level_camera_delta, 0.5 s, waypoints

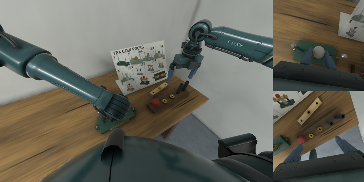R 226 294 379, 0 100 0, 98 0 18, 110. L -115 391 252, -29 82 50, 87 1 50, 36. Base. Head -11 46. Camera 498, 0 72 69, 100 0 0

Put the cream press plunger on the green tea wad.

R500500500 L500510500500500500464 B500500500 E500500
